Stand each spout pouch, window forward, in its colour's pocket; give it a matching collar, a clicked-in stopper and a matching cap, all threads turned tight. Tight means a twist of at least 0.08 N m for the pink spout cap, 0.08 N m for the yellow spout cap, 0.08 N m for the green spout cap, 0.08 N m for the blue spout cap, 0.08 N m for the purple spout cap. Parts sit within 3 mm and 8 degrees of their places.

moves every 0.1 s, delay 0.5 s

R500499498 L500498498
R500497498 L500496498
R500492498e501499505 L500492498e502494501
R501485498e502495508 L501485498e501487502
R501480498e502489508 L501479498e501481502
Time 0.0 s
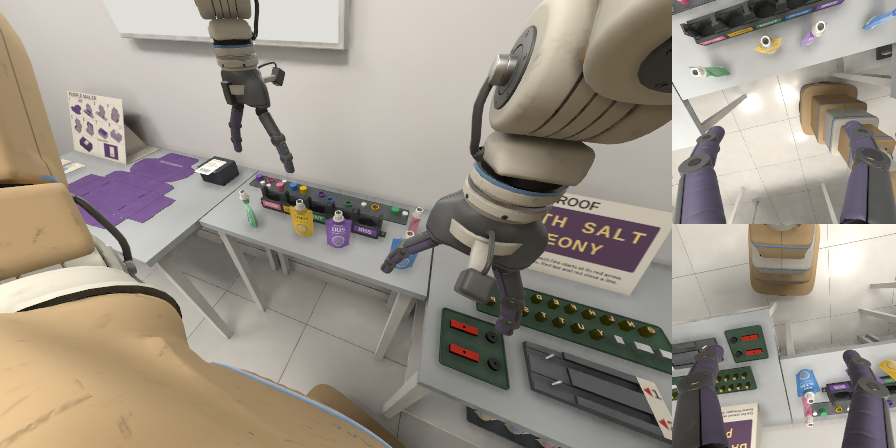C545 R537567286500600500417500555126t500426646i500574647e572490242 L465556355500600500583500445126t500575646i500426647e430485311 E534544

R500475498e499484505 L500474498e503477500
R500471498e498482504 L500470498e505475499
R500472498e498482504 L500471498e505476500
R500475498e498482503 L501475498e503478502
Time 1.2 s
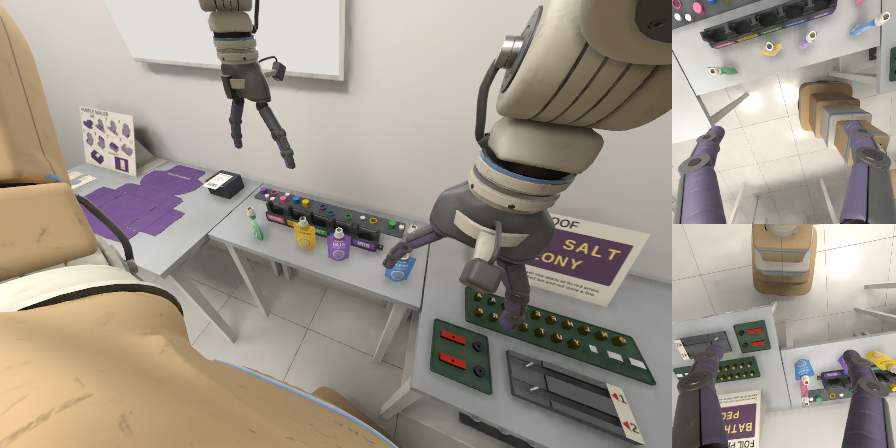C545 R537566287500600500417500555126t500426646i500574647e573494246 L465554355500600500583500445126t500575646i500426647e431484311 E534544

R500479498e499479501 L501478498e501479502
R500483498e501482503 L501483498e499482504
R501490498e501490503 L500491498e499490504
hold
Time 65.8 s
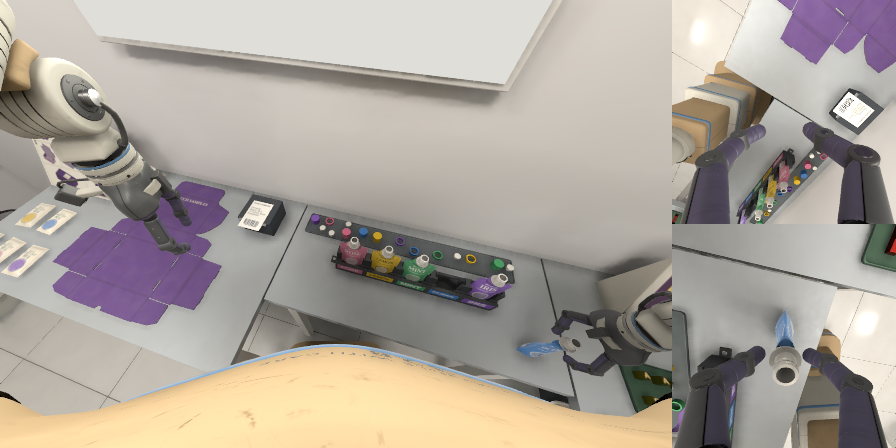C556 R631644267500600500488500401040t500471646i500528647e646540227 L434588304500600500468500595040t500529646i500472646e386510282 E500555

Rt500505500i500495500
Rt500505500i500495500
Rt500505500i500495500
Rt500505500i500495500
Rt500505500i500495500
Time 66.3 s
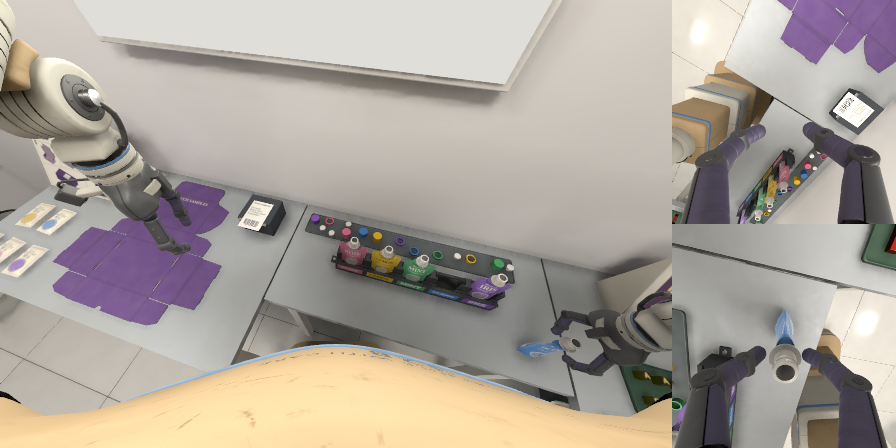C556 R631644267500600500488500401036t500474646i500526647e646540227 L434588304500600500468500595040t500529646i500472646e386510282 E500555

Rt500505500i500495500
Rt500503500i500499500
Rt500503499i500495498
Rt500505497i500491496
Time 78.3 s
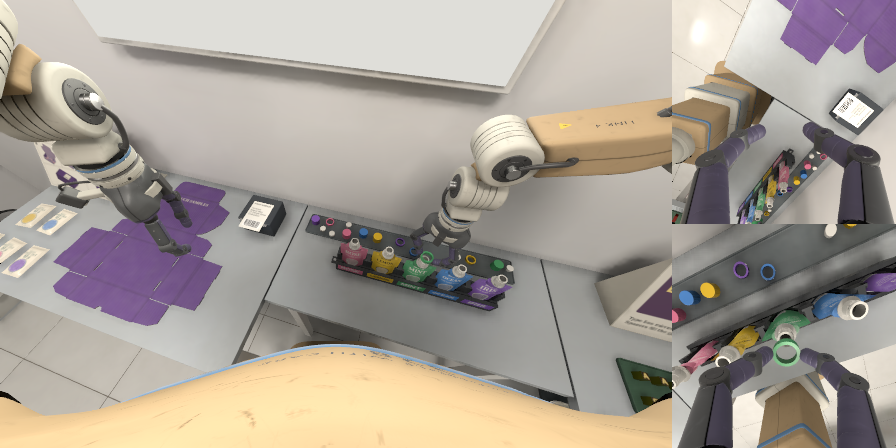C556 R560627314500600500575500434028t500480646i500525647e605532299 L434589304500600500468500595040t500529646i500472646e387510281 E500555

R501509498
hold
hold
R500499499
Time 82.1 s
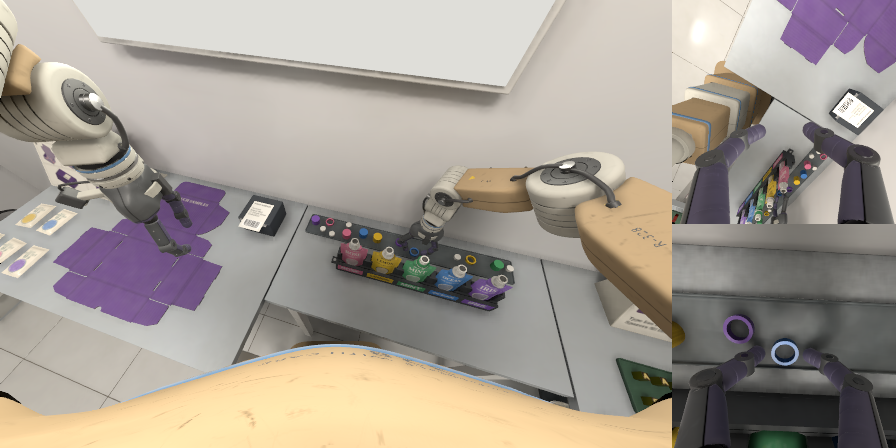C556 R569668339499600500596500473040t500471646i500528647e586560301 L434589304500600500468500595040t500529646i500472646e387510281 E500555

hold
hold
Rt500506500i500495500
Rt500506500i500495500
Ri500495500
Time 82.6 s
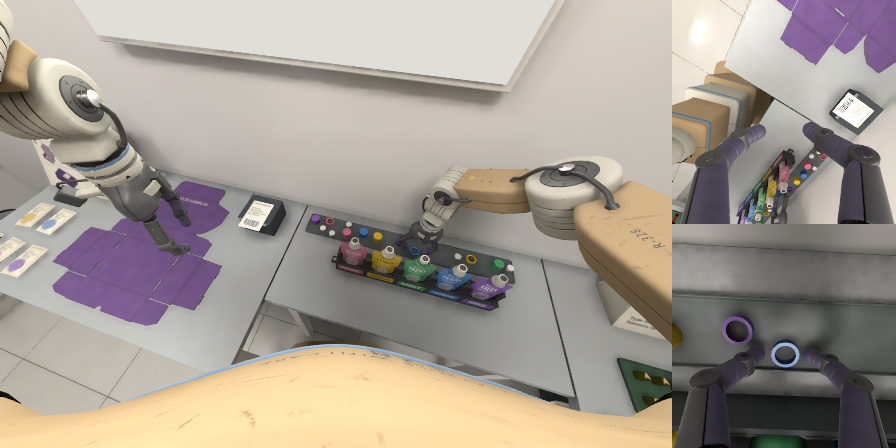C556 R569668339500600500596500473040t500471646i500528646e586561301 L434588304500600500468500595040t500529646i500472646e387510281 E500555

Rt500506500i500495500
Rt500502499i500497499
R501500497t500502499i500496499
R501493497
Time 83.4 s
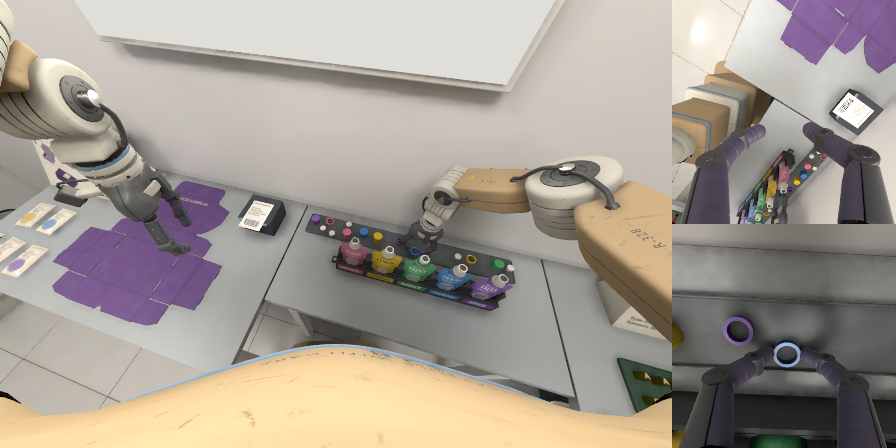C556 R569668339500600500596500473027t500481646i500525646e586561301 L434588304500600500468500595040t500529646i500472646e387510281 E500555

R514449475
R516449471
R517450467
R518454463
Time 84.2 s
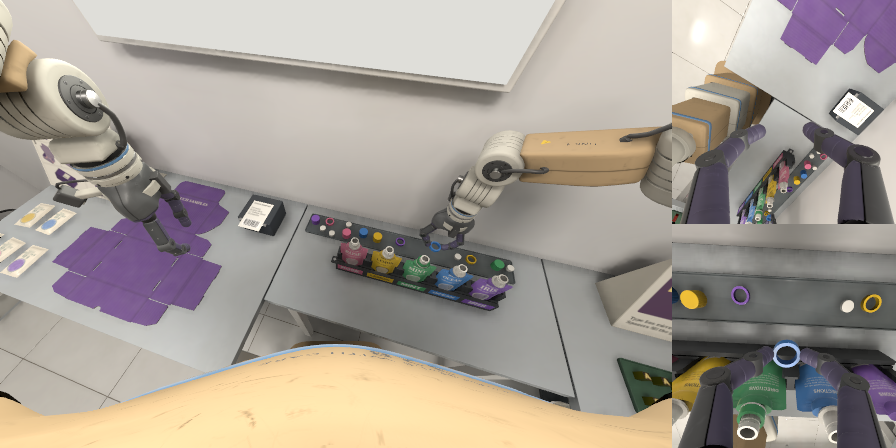C556 R576637326499600501596501473027t500481646i500525646e611538295 L434588304500600500468500595040t500529646i500472646e386510281 E500555

R502502475
R499505487
hold
hold
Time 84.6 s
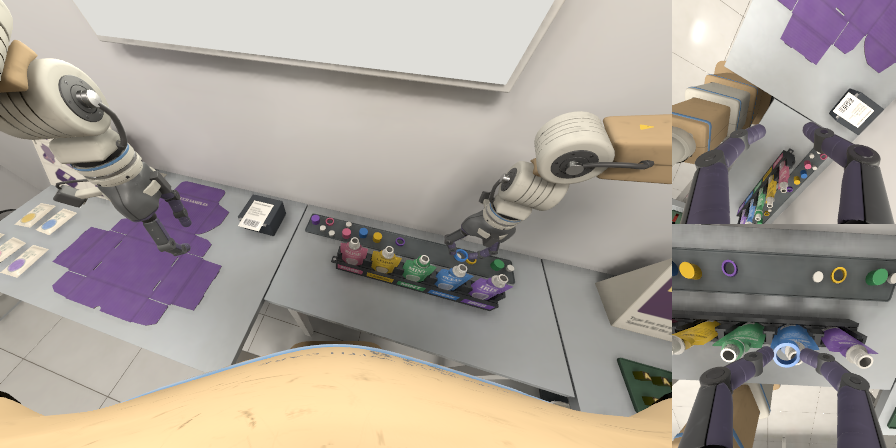C556 R582624310499600501596501473027t500481646i500525646e624531285 L434588304500600500468500595040t500529646i500472646e386510281 E500555

hold
R501501505
R502503511
R501506511
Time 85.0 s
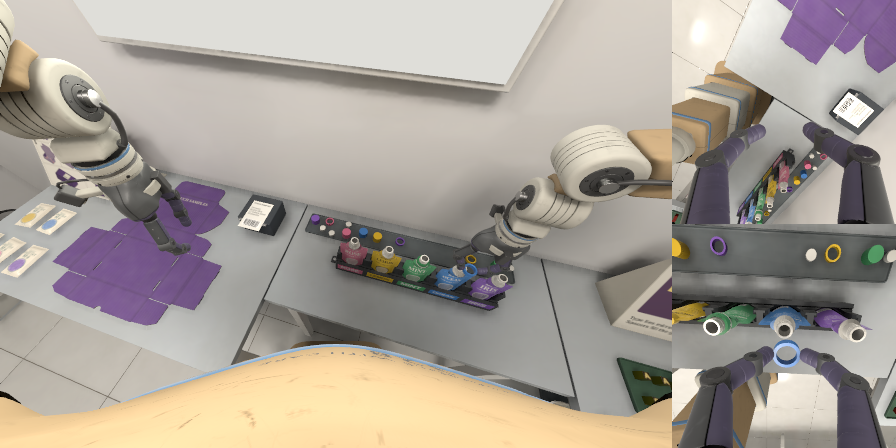C556 R582625304499600500596501473027t500481646i500525646e626532283 L434588304500600500468500595040t500529646i500472646e386510281 E500555

R500507507
R500509503
R501509500
R500512499
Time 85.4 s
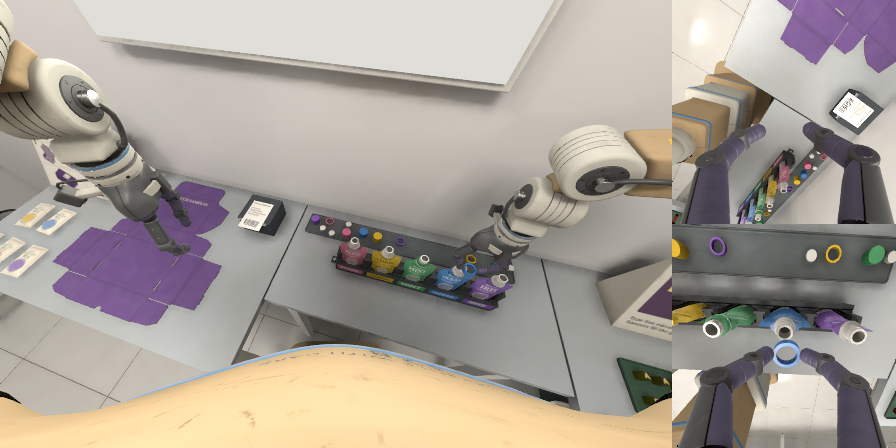C556 R583626306499600500596501473027t500481646i500525646e625532284 L434588304500600500468500595040t500529646i500472646e386510281 E500555

R500515499
R500513499e496505504
R500509499
hold
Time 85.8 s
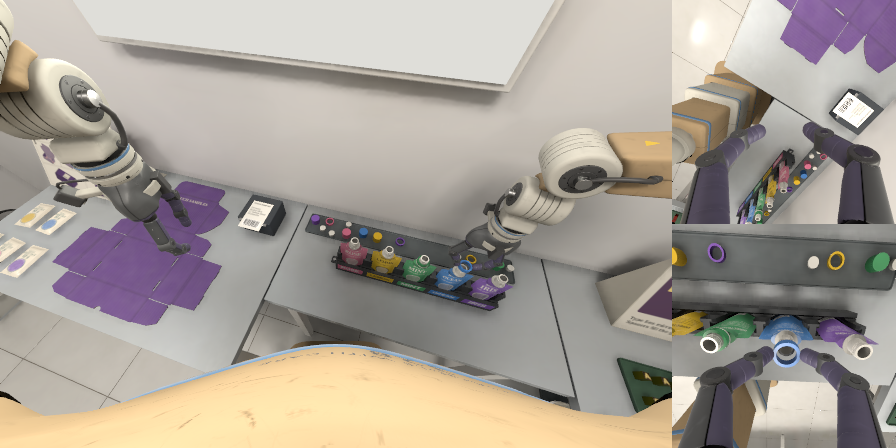C556 R583629309499600500596500473027t500481646i500525646e624534285 L434588304500600500468500595040t500529646i500472646e386510281 E500555

hold
hold
Rt500501500i500498500
Rt500501500i500499500
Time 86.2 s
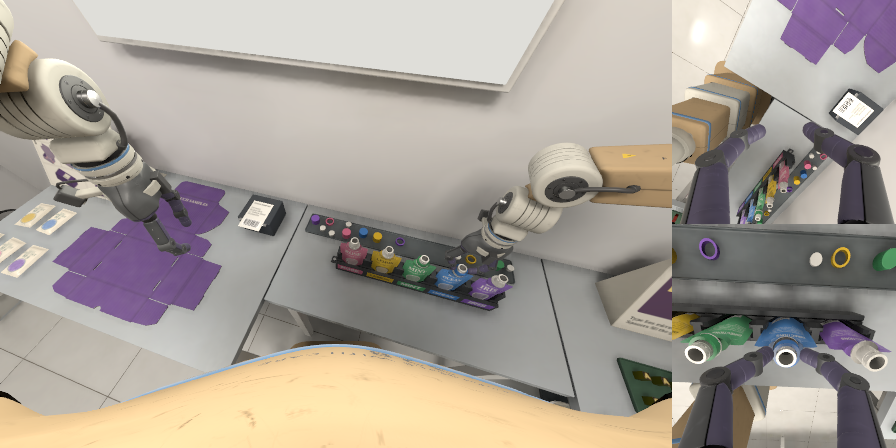C556 R583636309499600500596500473027t500481646i500525646e623537286 L434588304500600500468500595040t500529646i500472646e386510281 E500555

Rt500498500i500502500
R500498500t500496500i500504500
R502492503500503500500t500490500i500506500
R506488509500506500500t500492500i500504500
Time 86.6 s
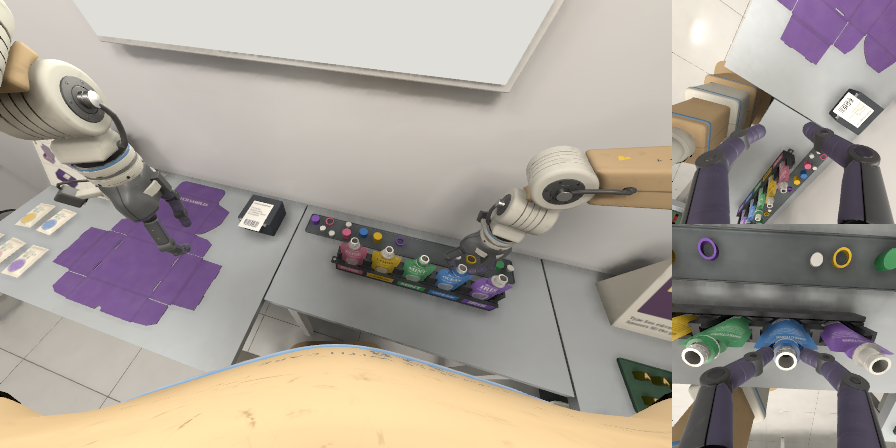C556 R583636309499600500596501473027t500481646i500525646e623537287 L434588304500600500468500595040t500529646i500472646e386510281 E500555

R515496518500513500500i500500499
R525510526500521499500i500498500
R533522527500526499500
R536528525500528500500
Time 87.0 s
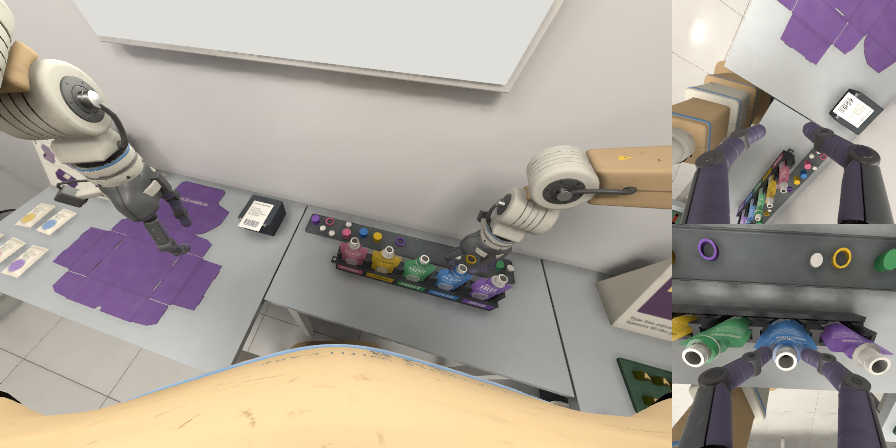C556 R583636309499600500596501473032t500478646i500527647e623537286 L434588304500600500468500595040t500529646i500472646e386510281 E500555

R537532522500529500500
R537534520501529499500
R533532517501526499500
R529529515501524499500
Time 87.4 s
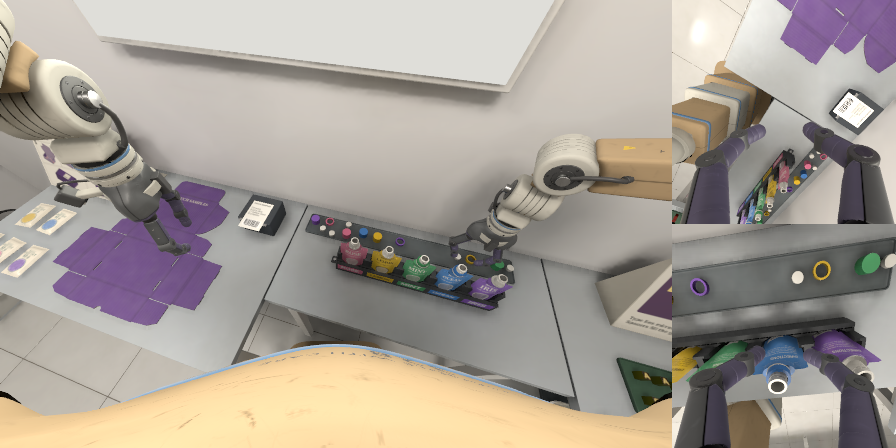C556 R591637318500600499588500452041t500471646i500528646e624537286 L434588304500600500468500595040t500529646i500472646e387510281 E500555

R522523511501519499500
R516517507501513499500
R508508503501507499500
hold
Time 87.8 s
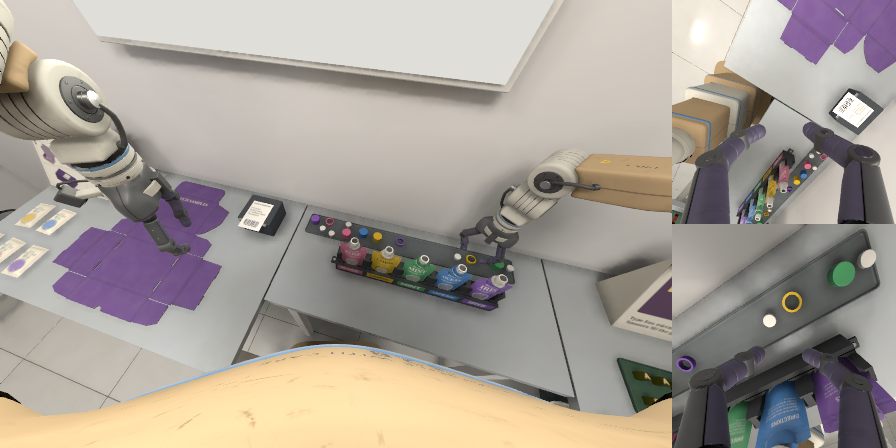C556 R606650327499600499562499422040t500471646i500528647e622545287 L434588304500600500468500595040t500529646i500472646e386510281 E500555

R500498499
hold
R500499498
R499504499
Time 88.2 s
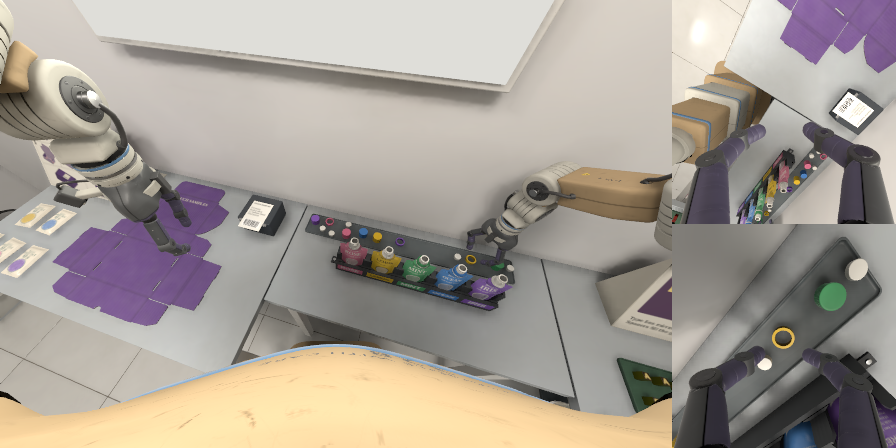C556 R614659331500600499542499409040t500471646i500528647e617554289 L434588304500600500468500595040t500529646i500472646e386510281 E500555

R499509499
R499513499
R499515499501500500500
R499513499
R499510499
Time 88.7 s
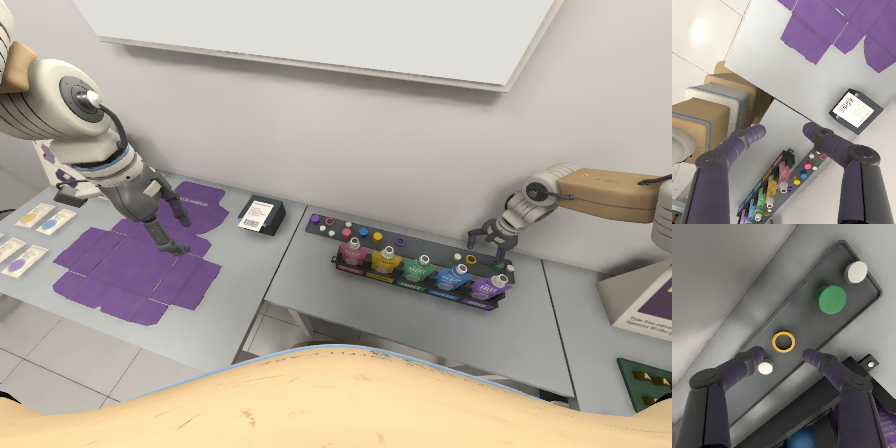C556 R614660331500600500541500409040t500471646i500528647e617555289 L434588304500600500468500595040t500529646i500472646e386510281 E500555

R500505499
R499503498
hold
hold
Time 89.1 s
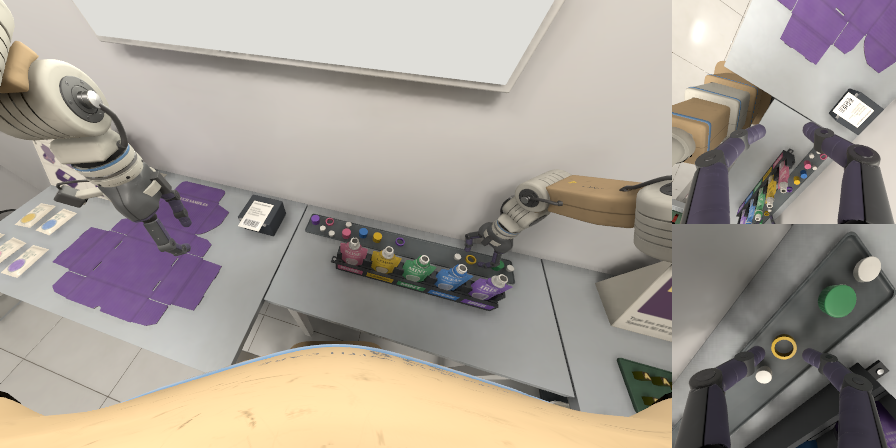C556 R614666332500600500541500409040t500471646i500528647e614560290 L434588304500600500468500595040t500529646i500472646e386510281 E500555

Rt500505500i500496501
Ri500496500
Rt500505500
R499501499t500505500i500495500
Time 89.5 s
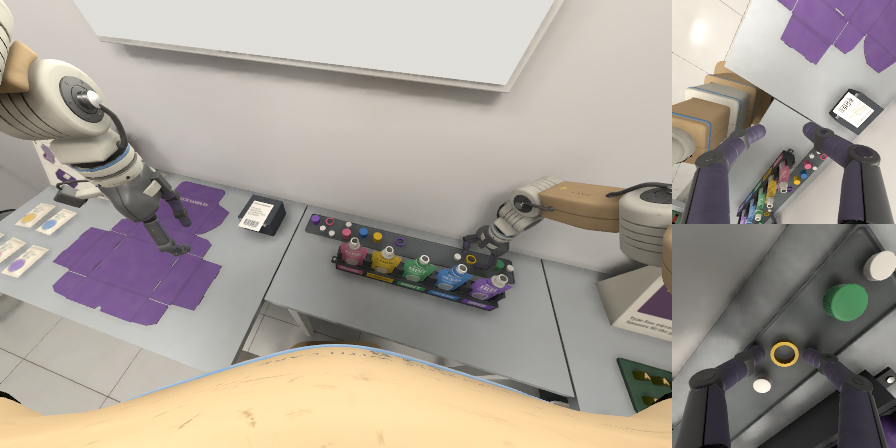C556 R615668332500600500541500409040t500471646i500528646e613561290 L434588304500600500468500595040t500529646i500472646e387510281 E500555

Rt500505500
Rt500505500i500496500
Rt500505500i500496500
Rt500501500i500499500
R500500497t500503499i500497499
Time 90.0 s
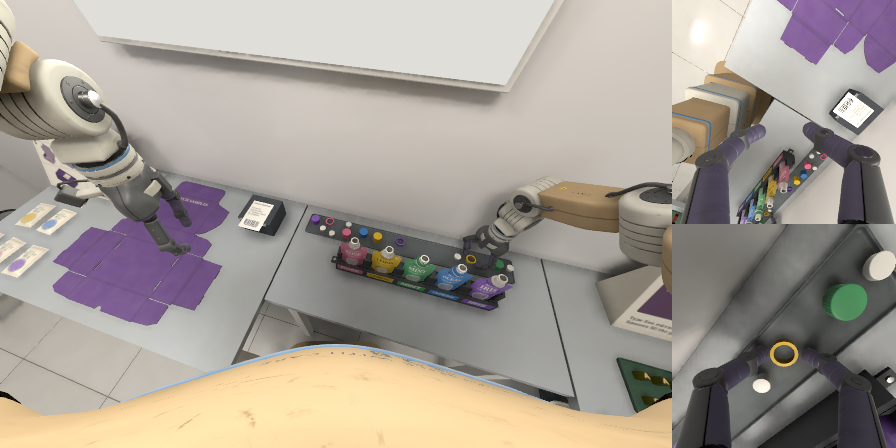C556 R614668332500600500541500409034t500475646i500526646e613561290 L434588304500600500468500595040t500529646i500472646e387510281 E500555

R500492497
R498482498i500496499
R485471498
R470466497
R456463496
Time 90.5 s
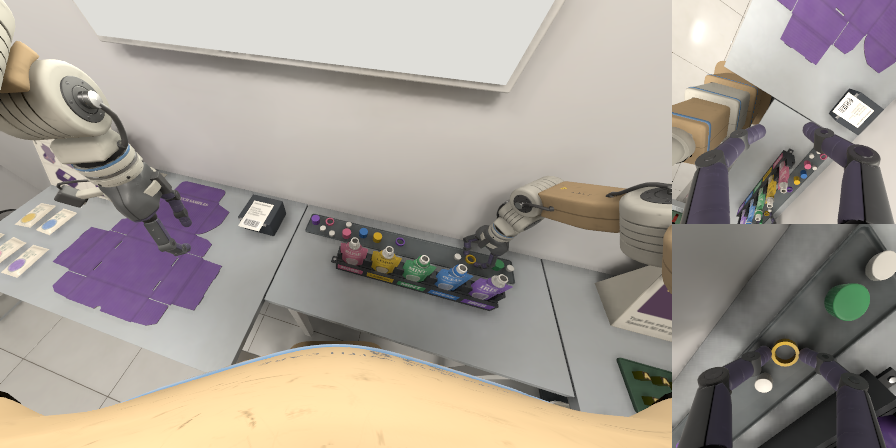C556 R614668332500600501541500409029t500478646i500524646e613561290 L434588304500600500468500595040t500529646i500472646e387510281 E500555

R448464496
R444464496e488481512
R444466495e482483516
R443467494
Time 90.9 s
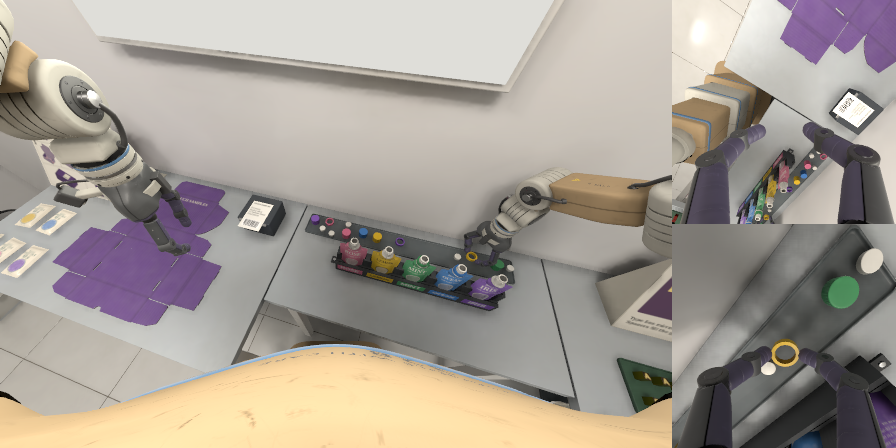C556 R610660331500600501541500409028t500479646i500523646e616556289 L434588304500600500468500595040t500529646i500472646e386510281 E500555

R442467494
R442469493
R442470493e462479520
R442473491e456471518
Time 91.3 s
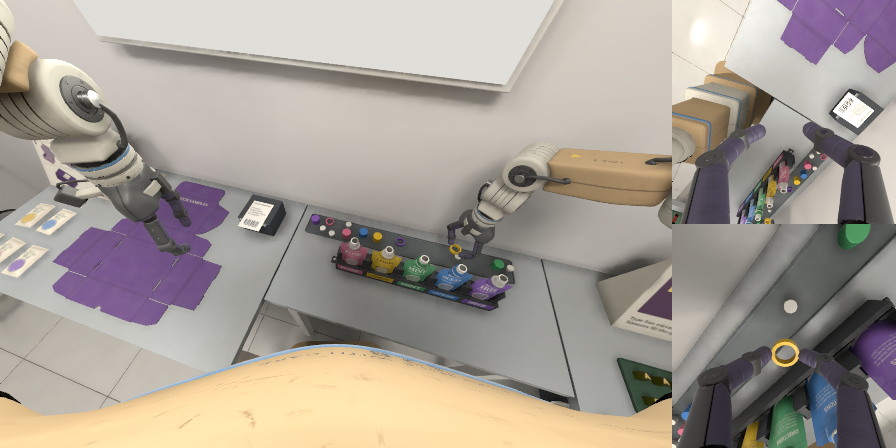C556 R587644330501600501541501409028t500479646i500523646e614546293 L434588304500600500468500595040t500529646i500472646e386510281 E500555

R441474490e455474516
R445480486e455480511
R450485485e460488508
R465496484e472497505
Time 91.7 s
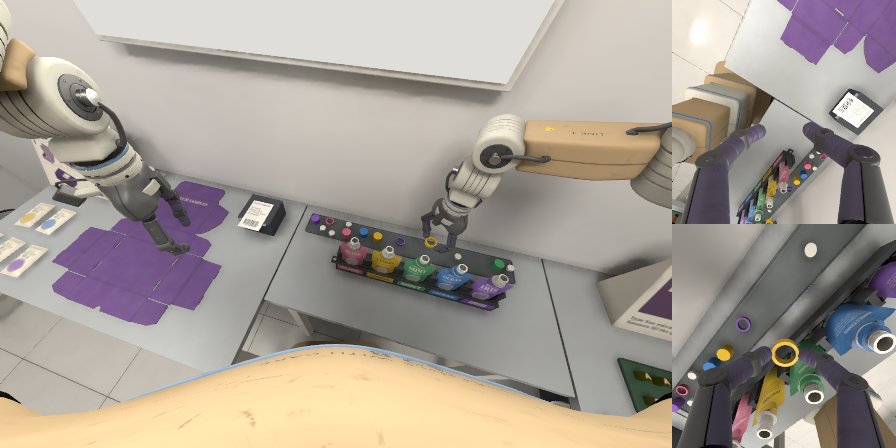C556 R563632328500600501541501409028t500479646i500523646e603540300 L434588304500600500468500595040t500529646i500472646e387510281 E500555

R477502485e482503503
R490505490
hold
hold
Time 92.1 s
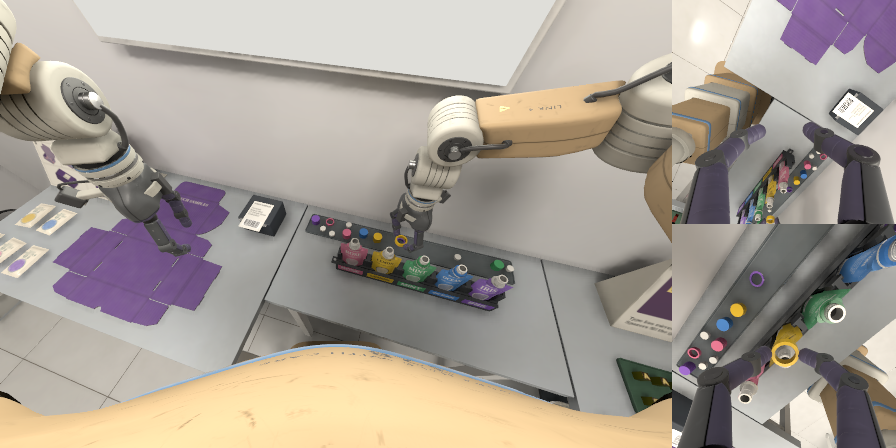C556 R543625324501600501541500409028t500479646i500523646e589532304 L434588304500600500468500595040t500529646i500472646e387510281 E500555

hold
R501499498
hold
R504500500
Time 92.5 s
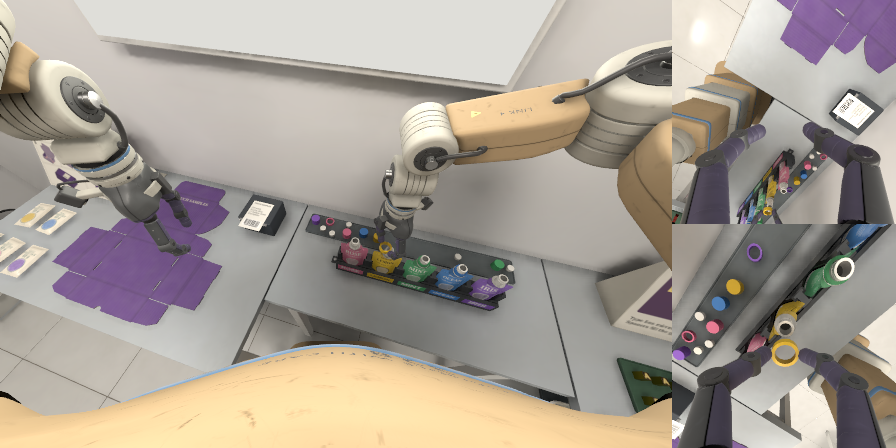C556 R535625319500600501541500409028t500479646i500523646e580532305 L434588304500600500468500595040t500529646i500472646e387510281 E500555

R510502503
R513505504
R512507503
R508508502
R504508500
R501511499
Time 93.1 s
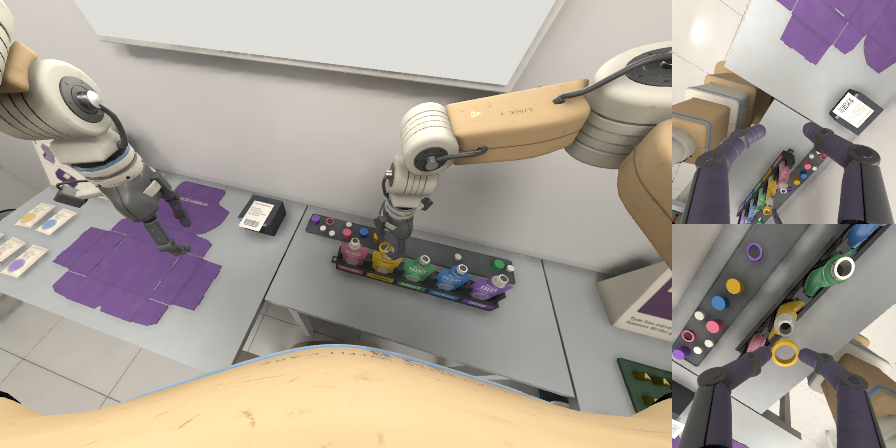C556 R535626320500600500541500409028t500479646i500523646e582532305 L434588304500600500468500595040t500529646i500472646e387510281 E500555

R501515499
R501515499
R501511498
R501506499
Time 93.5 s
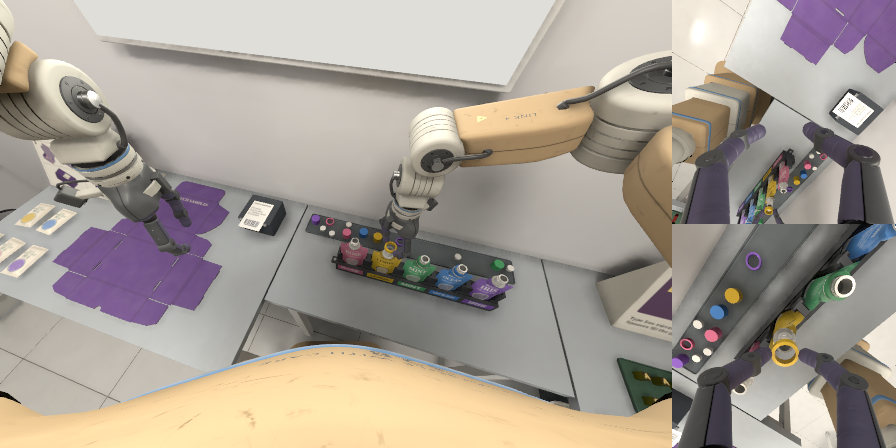C556 R539629321500600500541500409028t500479646i500523646e583534305 L434588304500600500468500595040t500529646i500472646e387510281 E500555

R501502499
hold
hold
hold
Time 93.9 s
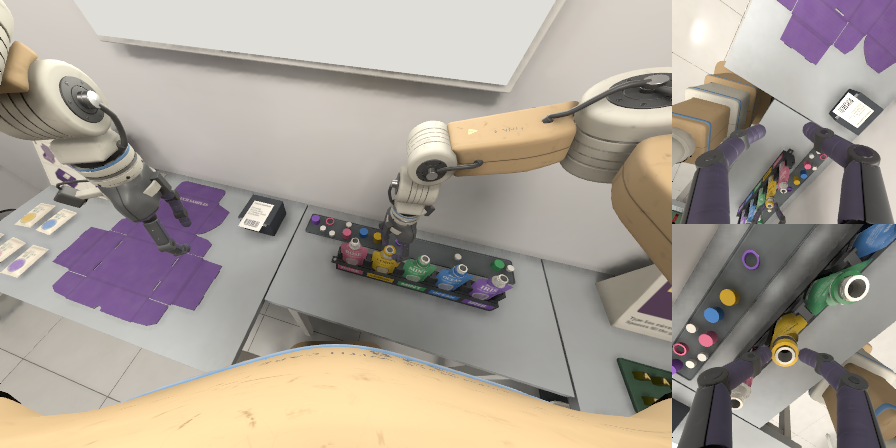C556 R539635321500600500541500409028t500479646i500523646e583538305 L434588304500600500468500595040t500529646i500472646e387510281 E500555

hold
hold
R502499499
hold
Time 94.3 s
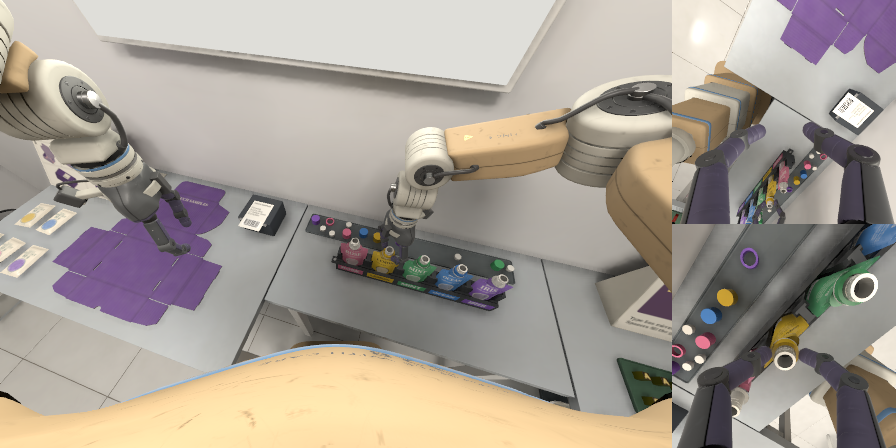C556 R539636321500600500541500409028t500479646i500523646e582539305 L434588304500600500468500595040t500529646i500472646e387510281 E500555

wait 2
Rt500501500i500498500
R501499498500499500500t500499500i500499500
Rt500498500i500502500
R501497499500500500500t500496500i500504500
R501488499t500496500i500505500
R502480501t500495500i500503500
R512488512
